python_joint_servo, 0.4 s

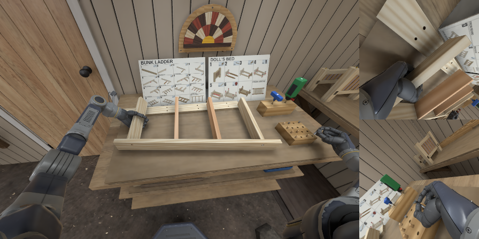R joints 79 47 -19 43 96 -56 -2, 479 -692 918, 87 46 -16, 46 -89 -2, 0, tips 18 37 106, 19 53 108, 6 44 68, -10 41 60, -22 40 54. L joints 27 66 -52 33 95 -86 75, 641 143 891, -6 -99 -8, -20 -6 98, 4, tips 17 -45 116, 19 -71 123, 4 -57 123, -12 -61 118, -28 -75 108. Torso joints 531. Base. Head -4 45. Camera 116 -6 1395, 70 -5 -71, -7 -100 0
right.servo_j([1.376, 0.820, -0.335, 0.744, 1.667, -0.983, -0.031])
right.gripper.move(0.000)
right.move_thumb(0.018, 0.037, 0.106)
right.move_index(0.019, 0.053, 0.108)
right.move_middle(0.006, 0.044, 0.068)
right.move_ring(-0.010, 0.041, 0.060)
right.move_little(-0.022, 0.040, 0.054)
left.servo_j([0.472, 1.146, -0.900, 0.568, 1.660, -1.495, 1.309])
left.gripper.move(0.004)
left.move_thumb(0.017, -0.045, 0.116)
left.move_index(0.019, -0.071, 0.123)
left.move_middle(0.004, -0.057, 0.123)
left.move_ring(-0.012, -0.061, 0.118)
left.move_little(-0.028, -0.075, 0.108)
torso.move(0.531)
base.move(0.000, 0.000, 0.000)
head.move(-0.070, 0.784)

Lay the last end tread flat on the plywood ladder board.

right.servo_j([1.381, 0.809, -0.335, 0.755, 1.665, -0.985, -0.031])
right.move_thumb(0.018, 0.039, 0.105)
right.move_index(0.020, 0.050, 0.106)
right.move_middle(0.007, 0.044, 0.067)
right.move_little(-0.022, 0.040, 0.055)
left.servo_j([0.481, 1.143, -0.904, 0.591, 1.655, -1.486, 1.322])
left.gripper.move(0.000)
left.move_thumb(0.018, -0.068, 0.106)
left.move_index(0.020, -0.041, 0.114)
left.move_middle(0.004, -0.049, 0.120)
left.move_ring(-0.012, -0.059, 0.117)
left.move_little(-0.026, -0.067, 0.108)
